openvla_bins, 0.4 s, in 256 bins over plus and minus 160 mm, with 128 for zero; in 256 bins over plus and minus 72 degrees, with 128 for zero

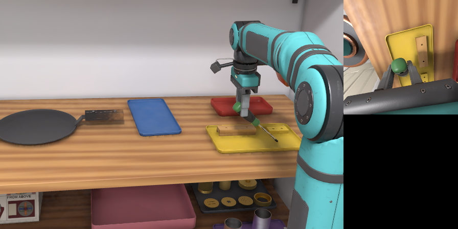R 210 -15 1282, 1 91 42, -17 -41 89, 33. Camera 636, 6 -91 -42

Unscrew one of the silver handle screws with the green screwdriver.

131 98 115 118 105 174 63
